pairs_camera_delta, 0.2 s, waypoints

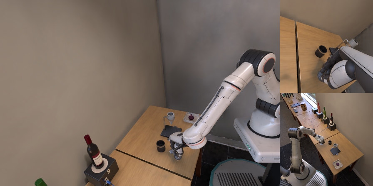R 232 374 920, 16 86 49, -30 -43 85, 2, tips 21 52 176, 34 73 178, 9 77 177, -14 58 84, -30 58 76. Base. Camera 880, -16 -86 -48

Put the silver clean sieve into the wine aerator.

position x=-13 y=-93 z=+5 rotation rx=+0.0 ry=+1.0 rz=+0.7 grip=-2 thumb thumb_x=+1 thumb_y=+10 thumb_z=-3 index index_x=-2 index_y=-5 index_z=-2 middle middle_x=+0 middle_y=-4 middle_z=-2 ring ring_x=-1 ring_y=+2 ring_z=-4 little little_x=+0 little_y=+1 little_z=-4 | base forward=+0 left=+0 turn_left=+0.0
